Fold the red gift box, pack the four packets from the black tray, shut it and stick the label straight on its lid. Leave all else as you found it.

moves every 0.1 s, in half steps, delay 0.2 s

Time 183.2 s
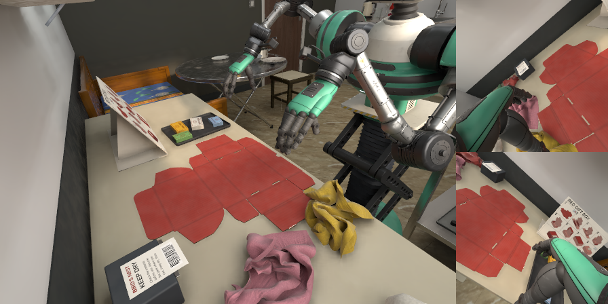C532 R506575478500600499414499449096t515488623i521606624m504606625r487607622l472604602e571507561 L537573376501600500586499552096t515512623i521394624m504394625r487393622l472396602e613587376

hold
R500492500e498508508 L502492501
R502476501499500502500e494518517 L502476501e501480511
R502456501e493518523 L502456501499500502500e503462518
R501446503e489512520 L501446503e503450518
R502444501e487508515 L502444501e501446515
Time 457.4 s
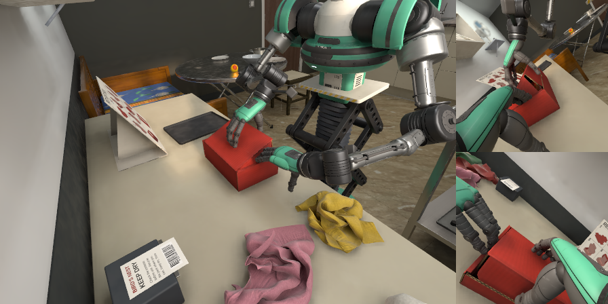C532 R507599422493600496414492449088t515497624i521600625m504601624r488597621l473596607e516576518 L528609390475590536551544426096t515512623i521397625m504395626r487393622l472395602e623579389

R512508507513500480500i500494501 L517460473t500488501i500509499r500511500l501507504
R509510505512500481500i500495501m499490502 L521466466t500487500i500510500m500497499r500511500l500505503
R505514503512500481500m500489502 L521472462t500490500i500512500r500511500l500507503
R503514502511500483500t500502500m500490501 L520474460t500489500i500512500r500511500l500511503
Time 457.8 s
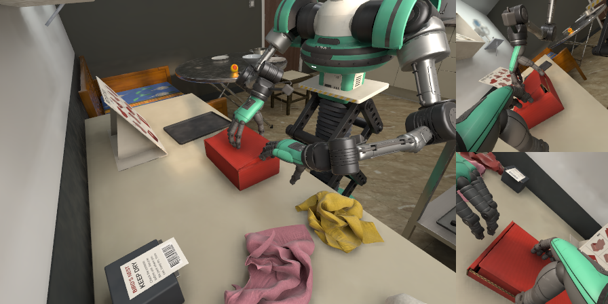C532 R509600424505600503414506449084t515499625i521596625m504600624r488597621l473596607e516576516 L531602386476591534551541425083t515500625i521408625m504395626r487405622l473403606e624576386

R502514501511500483500t500497500i500502500 L521474462t500488500i500511500r500511500l500510502
R503512502511500483500i500503499 L523472463t500489500i500512500r500512500l500511500
R503514502508500486500t500497499i500503499m501502500 L519478469t500491500i500511500r500512500l500511500
Ri501502500m501506500 L508492484t500491500i500506500r500507500l500511500
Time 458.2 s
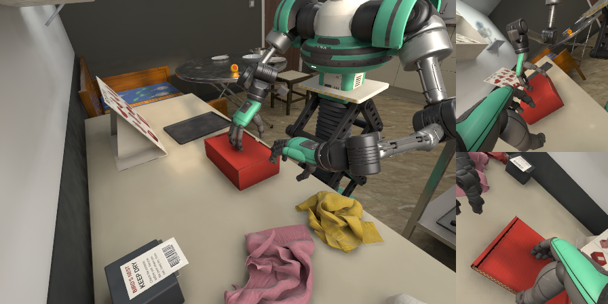C532 R510601424515598509415518450077t515500625i521593626m503589626r488597621l473596607e516576513 L535596378476591534551541425062t515486625i521423626m504394625r487420622l473415609e626573383

R501516503m500507500 L499500494t500499500i500501500m500501500r500498500l500498500
Rm500507500 Lt500495499i500505499m500505501r500492500l500493500
R501516503506500494500 Lt500500499i500501500m500502500r500504499l500503500
Ri501502500m500507500 Lt500497500m500506500r500506499l500506500
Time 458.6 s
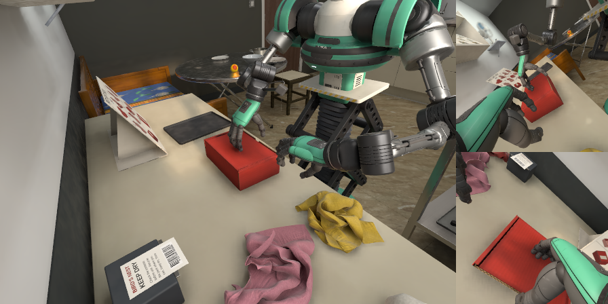C532 R510601424518598510416520450081t515498624i520595625m504592625r488597621l473596607e516576512 L537594375477591534551541425050t515478625i521431625m504395625r487426622l473423609e627572382

Lm500510499l500509500
Rm500507500 Lm500512500r500503500l500504500
Lt500498500m500512500
Rm500507500 L495502497m500512500
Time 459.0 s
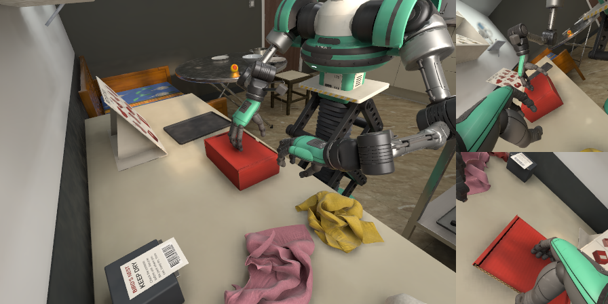C532 R510601424518598510416520450082t515498624i521596625m504594625r488597621l473596607e516576512 L537594375477591534551541425041t515475624i521433625m504405625r487430621l473429610e626572382

Lm500512500
Ri502501500m499508500 Lm500512500
Lm500512500
Lt500497500i500502500m500502500
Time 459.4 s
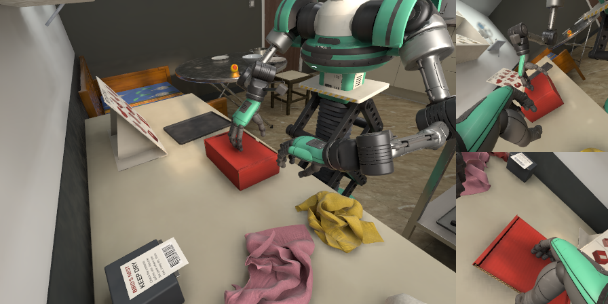C532 R510601424518598510416520450083t515498624i521596625m504595625r488597621l473596607e516576512 L537594375477591534551541425032t515474624i521433625m504420625r487432621l473429610e626572382

R499512502t500504500i501498500m500500501r500497500l500497501 L498498499t501486496i500507498m500500499
R495482504502494497500t500507500i500495500m500495500r500495500l500495502 L498484499t500501500i500499500m500504500
R489452510498486499500r500495500l500495502 L497470498t500498500i500501500m500503500
R476442516491472506500t499506500i500495500m500495500r500495500l499495501 L497460501t500494498i500503499m500504499
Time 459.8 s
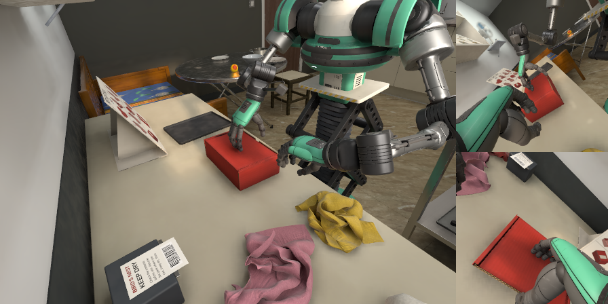C532 R510601424518598510416521450080t515500624i521596625m505595625r488595621l473592608e516576512 L537594375477591534551541425019t516466623i521437624m504426625r487432621l473429610e626572382

R468458525485458512500t499506500i500495500m500495500r500495500 L501458503t500504501i500498500m500503500
R462476531479452515500t500506500i500495500m500495500r500495500l500497500 L501458503
R459484531479450515500t500505500i500495500m500495500r500495500l500497500 L500460500t499508502
R458488530479450515500t500505500i500495500m500495500r500495500l500496500e483480595 L500476500
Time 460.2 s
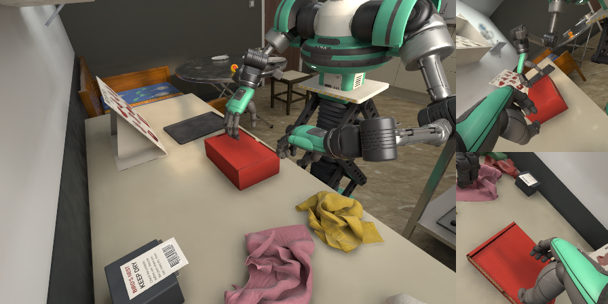C532 R505591428510599506429511431065t515508624i521588625m504588625r488588621l472586610e512573518 L536586375477591534551541425020t516468623i521435625m504432625r487432621l473429610e626570380

R460488530479450515500t500504500i500495500m500495500r500495500
R460488530479450515500t500504500i500495500m500495500r500495500l500497500
R463488529479452515500t500504500i500495500m500495500r500495500l500497500
R474492519485470509500t500504500i500495500m500495500r500495500l500497500
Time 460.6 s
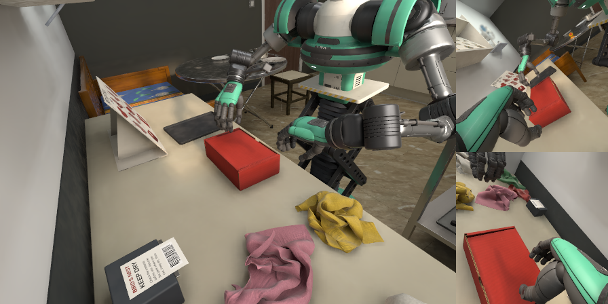C532 R496588433499600492458492410053t515514624i521582625m504581625r488582621l472581610e509569538 L536582375477591534551541425025t515473625i521433625m504433625r487432621l473429610e625569379

Rt500504500i500495500m500495500r500495500l500497500
Rt500504500i500495500m500495500r500495500l500497500 L500500500
Rt500503500i500495500m500495500r500495500l500497500
R500500500t500503500i500495500m500495500r500495500l500497500
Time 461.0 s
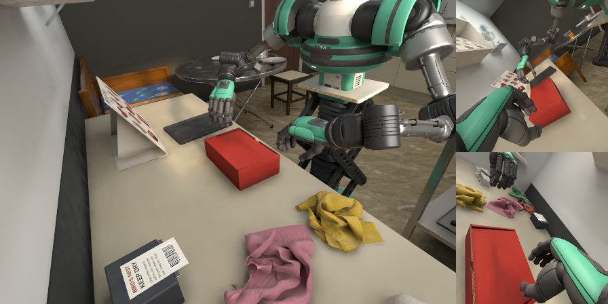C532 R491587436495598483475482405042t515518624i521575625m504575625r488576621l472577610e509566548 L536582375477591534551541425025t515473625i521433625m504433625r487432621l473429610e625569379

Rt500503500i500495500m500495500r500495500l500497500
Rt500504500i500495500m500495500r500495500l500496500 L501498503
Rt500504500i500495500m500495500r500495500l500496500 L503498502
Rt500504500i500495500m500495500r500495500l500496500
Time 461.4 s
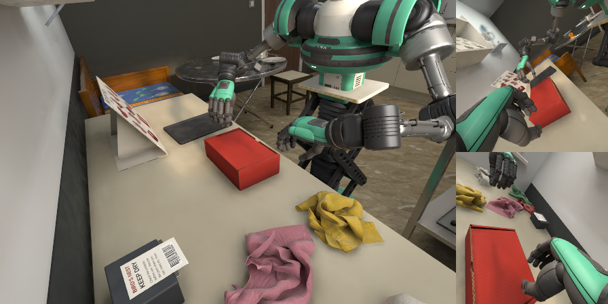C532 R491587436495598483475482405031t515522624i521569625m504568625r488569621l472574610e509566548 L536582375477591534551541425025t515473625i521433625m504433625r487432621l473429610e625569379

Rt500504500i500495500m500495500r500495500l500495500
Rt500504500i500495500m500495500r500495500l500495500
Rt500504500i500495500m500495500r500495500l500494500
Rt500504500i500495500m500495500r500495500l500494500
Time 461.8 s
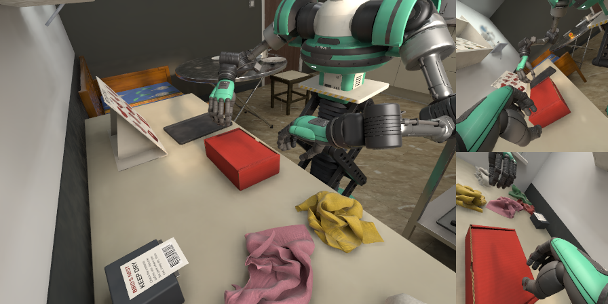C532 R491587436495598483475482405022t515526624i521563625m504563625r488563621l472569610e509566548 L537581375477591534551541425025t515473625i521433625m504433625r487432621l473429610e626569379

Rt500504500i500495500m500495500r500495500l500494500 B500502494
Rt500504500i500494500m500495500r500495500l500494500 B500507480
Rt500504500i500494500m500495500r500495500l500494499 B501513463
Rt500505500i500495500m500496500r500495500l501494499 L501500498 B501519448
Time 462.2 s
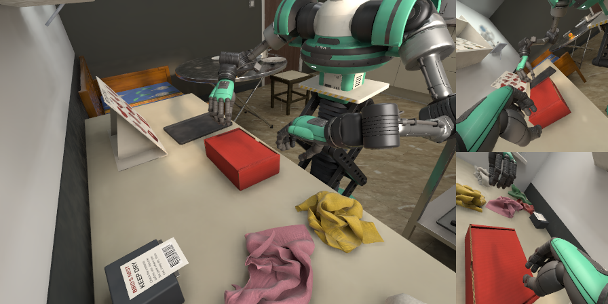C532 R491587437495598483474482405010t515531624i521557626m504556625r488557622l472561610e509566549 L536582375477591534551541424025t515473625i521433625m504433625r487432621l473430610e625569379

Rt500505500 B501522438
Rt500505500 B501524432
Rt500505500 B502523433
Rt500505500 B502521439
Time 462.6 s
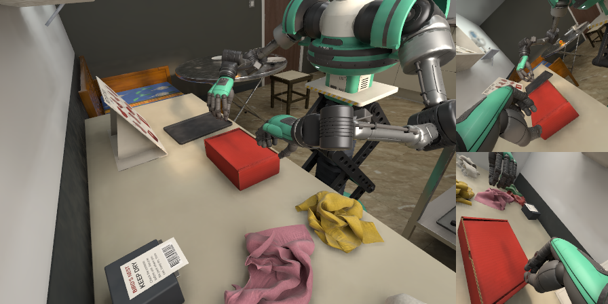C532 R488587448492598484459482410000t515537624i521551626m504551625r488551622l473553609e522566555 L523582380483591537538541417025t515473625i521433625m504433625r487432621l473430610e614569371

Rt500505498i500496498m500498499 B501517451
Rt501511495i499493497m500497498 B500512467
Rt500504499i500497499m500499500 B500506485
hold
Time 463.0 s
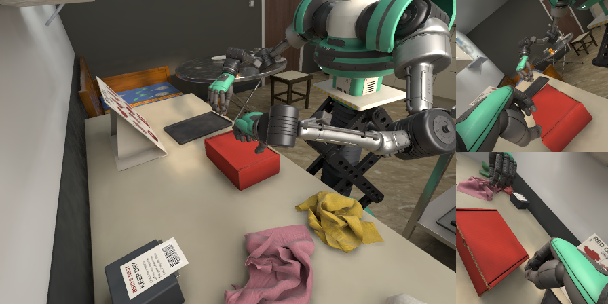C532 R487587460490598486445483418000t515541624i521551626m504550625r488551622l473553609e539566560 L510582387489591540524541412025t515473625i521433625m504433625r487432621l473430610e597569363

Rt501503499i500497499
hold
Rm500499499
hold
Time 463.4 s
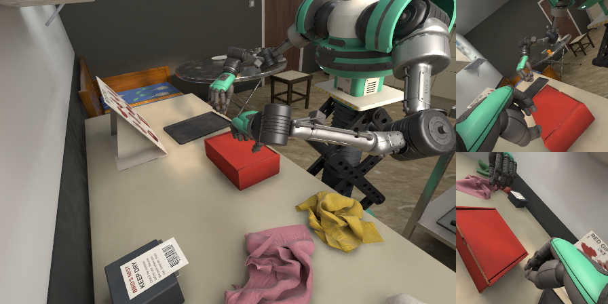C532 R487587461490598486444482419000t515541624i521551626m504550625r488551622l473553609e542566560 L509581388490591540523541412025t515473625i521433625m504433625r487432621l473430610e595569362

hold
hold
hold
E509499
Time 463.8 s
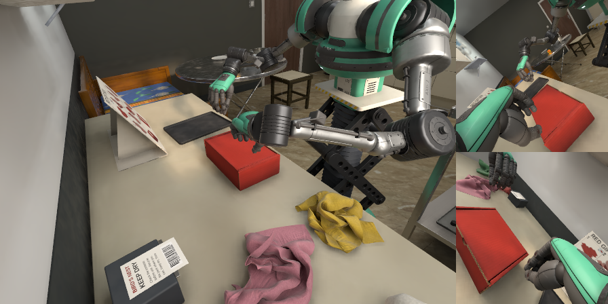C532 R487587461490598486444482419000t515541624i521551626m504550625r488551622l473553609e542566560 L510581387489591540523541412025t515473625i521433625m504433625r487432621l473430610e595569362

E532496
E562493
E586490
E590490
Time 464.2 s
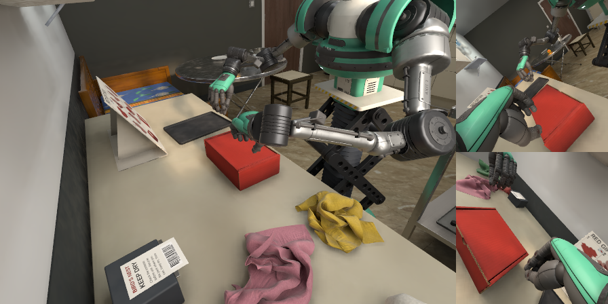C532 R487587461490598486444482419000t515541624i521551626m504550625r488551622l473553609e542566560 L510582387489591540523541412025t515473625i521433625m504433625r487432621l473430610e595569362

E571492
hold
hold
hold
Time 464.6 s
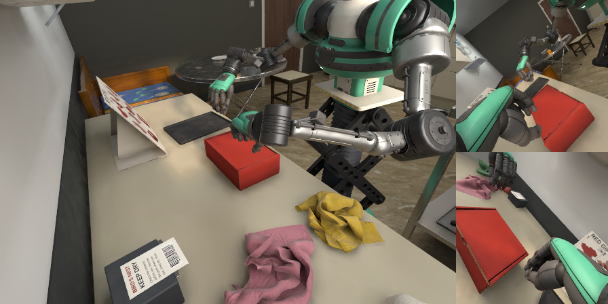C532 R487587461490598486444482419000t515541624i521551626m504550625r488551622l473553609e542566560 L510582388489591540523541412025t515473625i521433625m504433625r487432621l473430610e595569362

hold
hold
hold
hold
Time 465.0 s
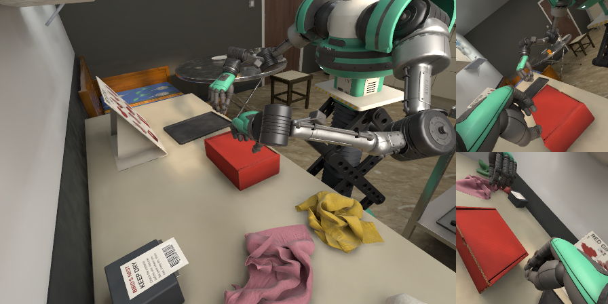C532 R487587461490598486444482419000t515541624i521551626m504550625r488551622l473553609e542566560 L510582387489591540523541412025t515473625i521433625m504433625r487432621l473430610e595569362

R497500490499488502500 L487490475498476499500
R493502480497476500500 L473480449498452499500
R491502476497470500500 L467476437500440497500
R492502474497468500500 L466476439498440496500
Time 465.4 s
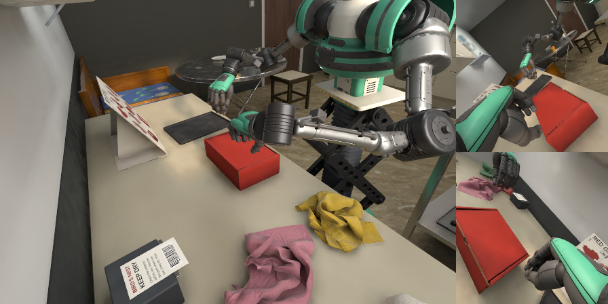C532 R487587459490598485449482416000t515541624i521551626m504550625r488551622l473553609e541566560 L508580384486592538533540415025t515473625i521433625m504433625r487432621l473430610e596569361

R491502476496468502500 L466476439497438498500
R490504477494468501500 L466476439497438498500
R491504476496470499500 L465476440497440498500
R491504476497470500500 L465474440498440499500
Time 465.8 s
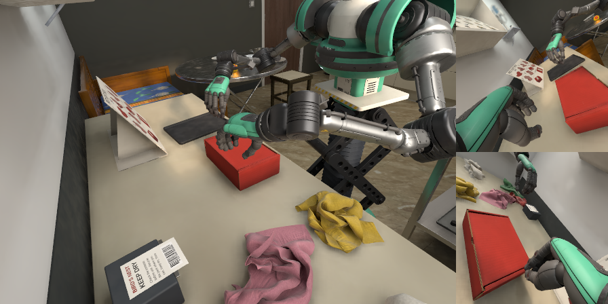C532 R485588454494598480469479407000t515541624i521551626m504550625r488551622l473553609e538565556 L500576371474592528567538436025t515473625i521433625m504433625r487432621l473430610e602567358

R491502476497470500500 L463476439498438499500
R491502476497468500500 L463476439497438498500
R491502476497468500500 L465474440496438499500
R490502477497470500500 L466476446496442499500
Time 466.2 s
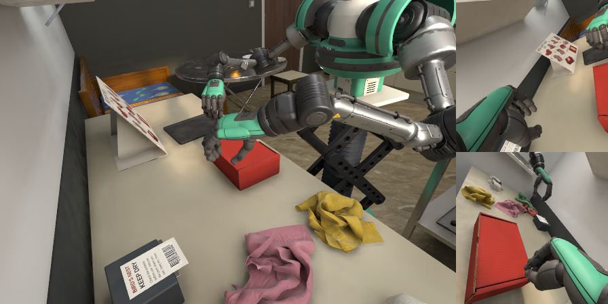C532 R483588449498597477490477403000t515541624i521551626m504550625r488551622l473553609e534565549 L492571358467593513589536470025t515473625i521433625m504433625r487432621l473430610e606565356

R490504477497470500500 L477484465497464500500
R491504478497472500500
R497500485497482500500
L502500501500498500500
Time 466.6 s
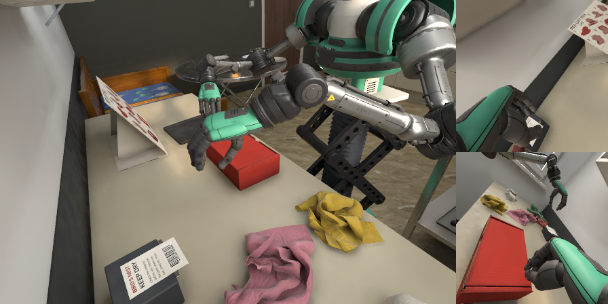C532 R481589444504597475512475404000t515541624i521551626m504550625r488551622l473553609e529564540 L487567348466594501594534499025t515473625i521433625m504433625r487432621l473430610e603562355

R500498500 L502498501
hold
hold
R500500500 L496502502499502502500
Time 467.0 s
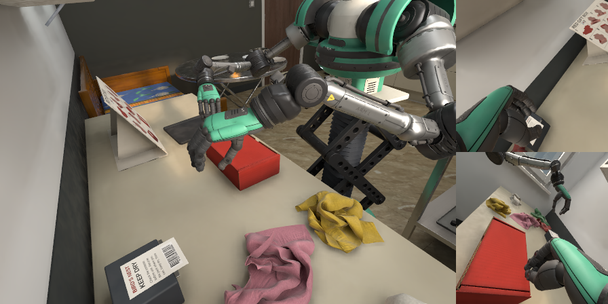C532 R481589442505597474517474405000t515541624i521551626m504550625r488551622l473553609e528563536 L487567348465594500594535500025t515473625i521433625m504433625r487432621l473430610e603563355

L490504507501506506500
L482506517500508513500
L475506523503510520500e502510507
L467510527502512527500e504512508
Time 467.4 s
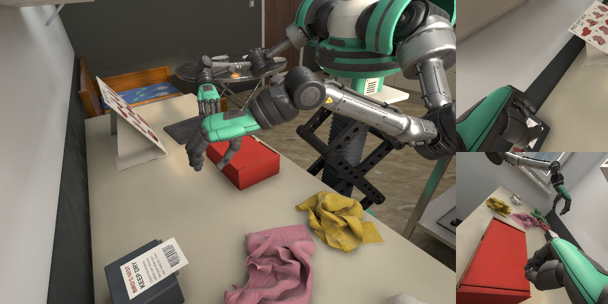C532 R481589442505597475517474405000t515541624i521551626m504550625r488551622l473553609e528563536 L485568349463593501593537498025t515473625i521433625m504433625r487432621l473430610e603563355

L461510528503512532500e501516511
L459512527502510540500e502522517
L460512522503502542500e504526518
L463512512503494545500e504528521
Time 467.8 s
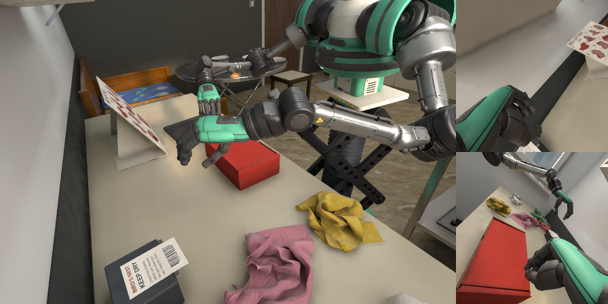C532 R481589442505597475517474405000t515541624i521551626m504550625r488551622l473553609e528563536 L477569355445584506583555491025t515473625i521433625m504433625r487432621l473430610e603566357

L472516501503486545500e506528522
L479520484503476542500e507526523
L489532471502468537500
L499540462500460530500e508528526
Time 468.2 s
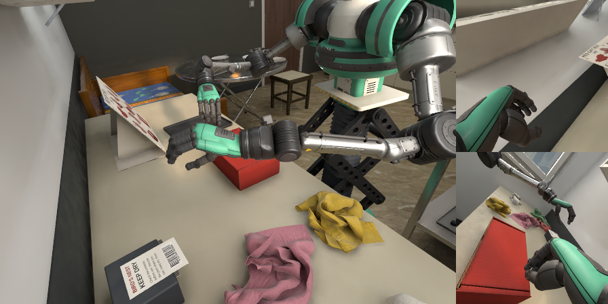C532 R481589442505597474517474405000t515541624i521551626m504550625r488551622l473553609e528564536 L469571356422562504562578496025t515473625i521433625m504433625r487432621l473430610e604571361

L511550453500456523500e507530530
L522558449501452516500e508528529
L531558450498454509500e507520523
L534560456499456502500e506518522
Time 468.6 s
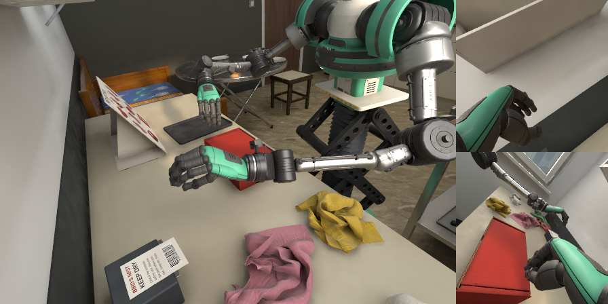C532 R481589442505597475517474405000t515541624i521551626m504550625r488551622l473553609e528564536 L469580347413546480544589511025t515473625i521433625m504433625r487432621l473430610e605576366

L534554463500462497500e504514518
L530546470500470497500e505512514
L523532480500478497500e503508510
L513518490500486497500
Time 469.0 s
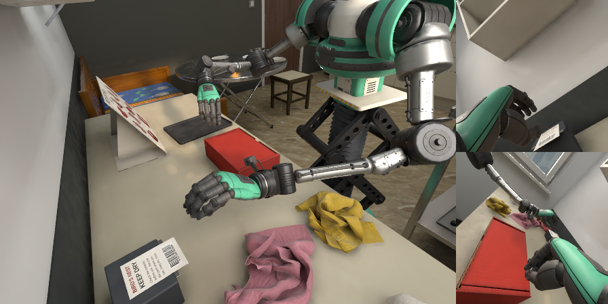C532 R481589442505597475517474405000t515541624i521551626m504550625r488551622l473553609e528563536 L477592337422545455538589523025t515473625i521433625m504433625r487432621l473430610e607580370

L505506496
hold
hold
L497504498499500502500
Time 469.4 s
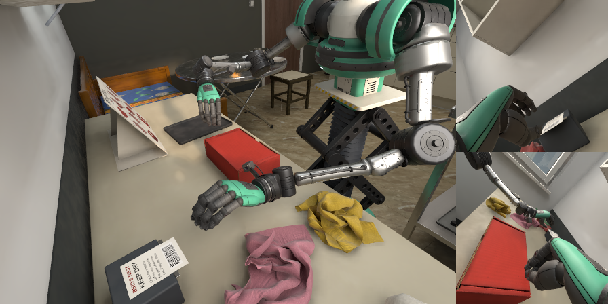C532 R481589442505597475517474405000t515541624i521551626m504550625r488551622l473553609e528563536 L479595335427545449537589526025t515473625i521433625m504433625r487432621l473430610e607581372

L477532485493500510500
L456558472489500517500
L444552465491502516500
L446528466494502508500
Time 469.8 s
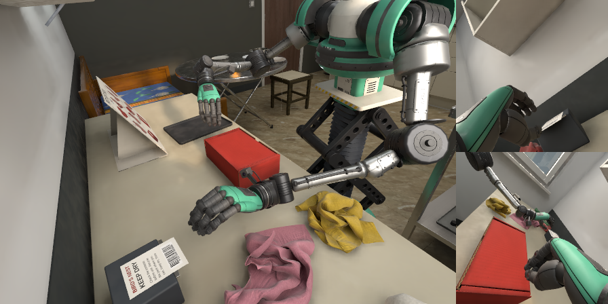C532 R481589442504597474517474405000t515541624i521551626m504550625r488551622l473553609e528563536 L476599333425541447533591523025t515473625i521433625m504433625r487432621l473430610e604581372

L456510472
L469504478
L485500486
hold
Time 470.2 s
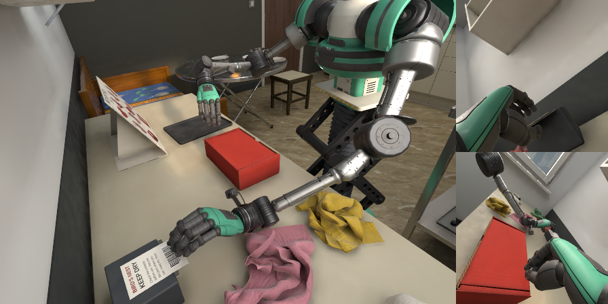C532 R481589442505597475517474405000t515541624i521551626m504550625r488551622l473553609e528563536 L466605326423534447528594519025t515473625i521433625m504433625r487432621l473430610e585577375

hold
Lt500496500i500502500m500502500r500502500l500503500
L500500500t500494500i500504500m500505500r500505500l500505500
Ll500505500
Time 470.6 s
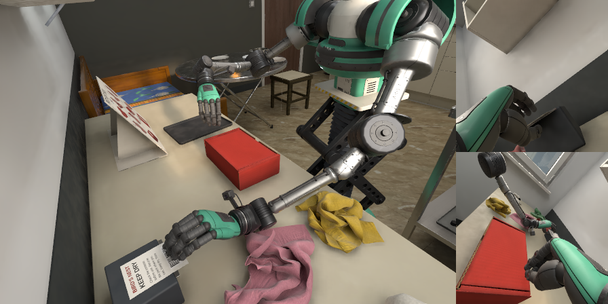C532 R481589442505597475517474405000t515541624i521551626m504550625r488551622l473553609e528563536 L465605325423535447529594520025t515473625i521433625m504433625r487432621l473430610e582575376

Lt500495500i500504500m500505500r500505500l500506500
Lt500495500i500504500m500505500r500505500l500506500
Lt500495500i500504500m500505500r500505500l500506500
Lt500495500i500504500m500505500r500505500l500506500
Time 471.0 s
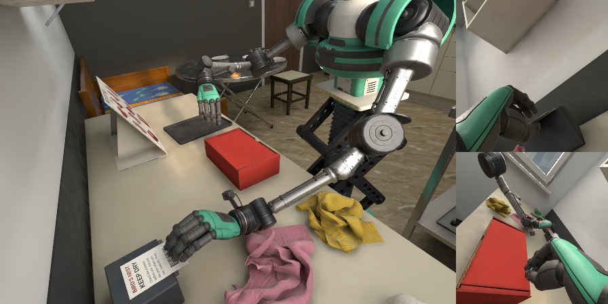C532 R481589442505597475517474405000t515541624i521551626m504550625r488551622l473553609e528563536 L465605325423535447529594520013t515466625i521438625m504439625r487438621l473437610e582575376

Lt500495500i500504500m500505500r500505500l500506500
Lt500495500i500504500m500505500r500505500l500505500
Lt500496500i500505500m500505500r500505500
Lt500499499i500505500m500500499
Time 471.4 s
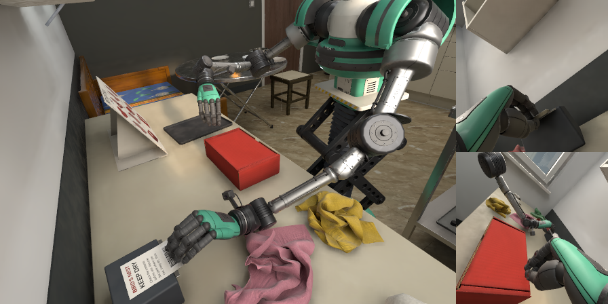C532 R481589442505597475517474405000t515541624i521551626m504550625r488551622l473553609e528563536 L465605325423535447529594520001t515460625i521443625m504445625r487445622l473445610e582575376

Lt500499499i500505500m500499499
Lt500493498i500501499m500502499l500503500
Lt501488496i500502498m500504499r501502499
Lt501485495i499503498m500505499
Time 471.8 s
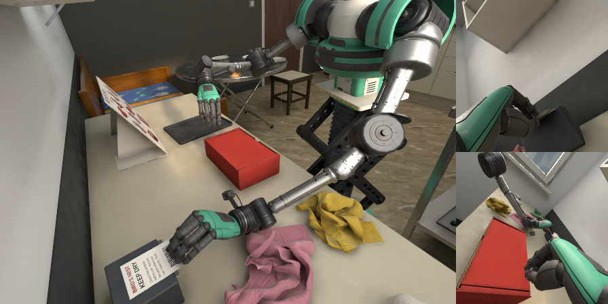C532 R481589442505597474517474405000t515541624i521551626m504550625r488551622l473553609e528563536 L465605325423535447529594520000t515461625i521447626m504446625r487448622l473447610e582575376

Lt501487495i499505498
L500498500499500502500t501488496
L502494501
L503488502499500504500
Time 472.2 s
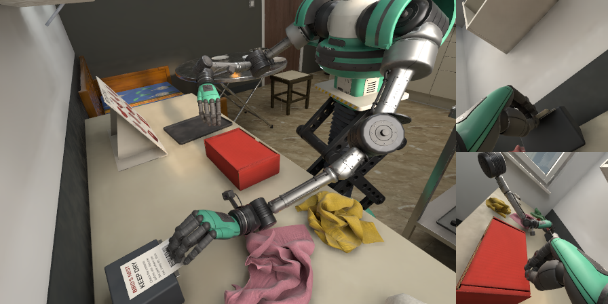C532 R481589442505597474517474405000t515541624i521551626m504550625r488551622l473553609e528563536 L465605325423535447529594519000t515458624i521447625m504447626r488447622l473449610e582575376

L504486501499500504500
L506482502496500505500
L508470503
L506456505498500503500
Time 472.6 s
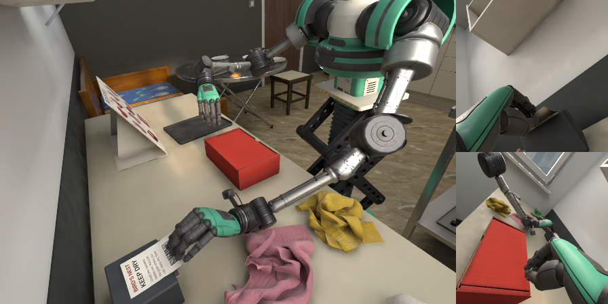C532 R481589442505597475517474405000t515541624i521551626m504550625r488551622l473553609e528563536 L465603325422532446526595518000t515458624i521446625m504447626r488449621l473449610e582576376

L506448505498500506500e527500481
L506448505496500505500
L508450506498500503500m500505497
L506450505498500503500
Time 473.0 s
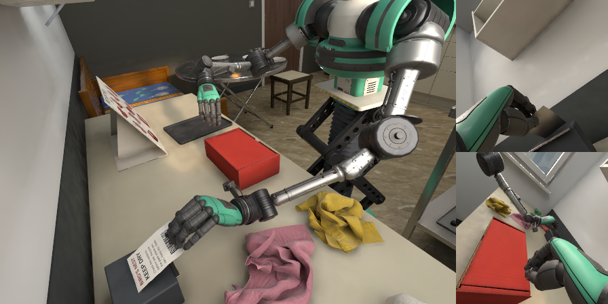C532 R481589442505597474517474405000t515541624i521551626m504550625r488551622l473553609e528563536 L466593326421528445523596516000t515457624i521446625m504447626r488450621l473449610e587576373

L505468504498500503500
hold
hold
L500500500
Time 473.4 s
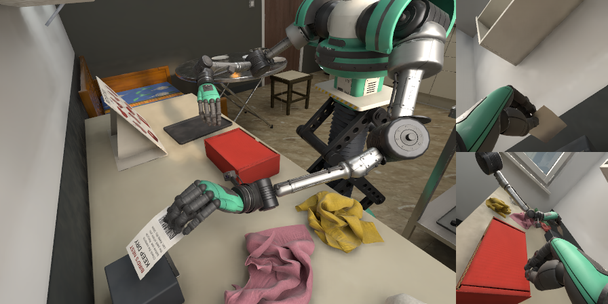C532 R481589442505597474517474405000t515541624i521551626m504550625r488551622l473553609e528563536 L467586327421526445522596515000t515458624i521446625m503448625r488450621l473449610e591576371

L506498505
L531498529500502500500
L561496555
L577494567500502500500
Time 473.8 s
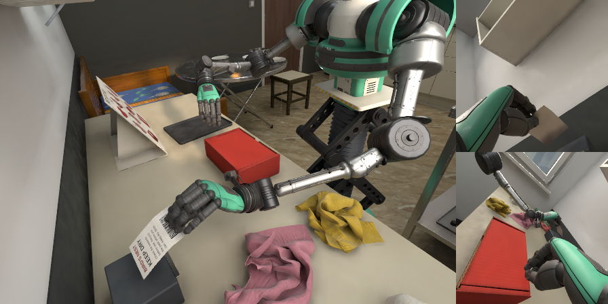C532 R481589442505597475517474405000t515541624i521551626m504550625r488551622l473553609e528563536 L468585328421526445522597515000t515458624i521446625m503448625r488450621l473449610e592577371

L580494569499502502500e590512498
L578494570500504503500e582504498
L578496570e580500501
L578496570500502500500t500490497
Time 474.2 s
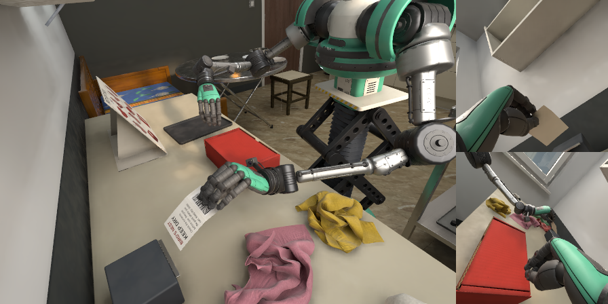C532 R481589442505597474517474405000t515541624i521551626m504550625r488551622l473553609e528564536 L482585340420526446522596514000t515458624i521446625m503448625r488450621l473449610e609581371

L579494568500502500500
L579494568
L579494568499502502500
L578494570499504502500e563480503
